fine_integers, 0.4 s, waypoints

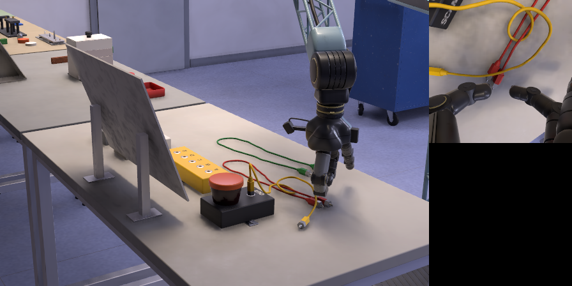R 565 563 42, -1 -4 -100, -50 -86 4, 28, tips 0 -27 158, 30 122 159, 0 25 160, -30 125 157. Camera 1031 1958 647, -14 -94 -33, -99 15 0
56545,56257,4168,29921,-8090,-10,2833,0,-2696,15793,3034,12215,15931,0,2466,16014,-3034,12454,15699

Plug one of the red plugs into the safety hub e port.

55624,56632,3177,30285,-7300,7,2833,0,-2736,15748,3034,12548,15604,0,2459,16022,-3034,12508,15638
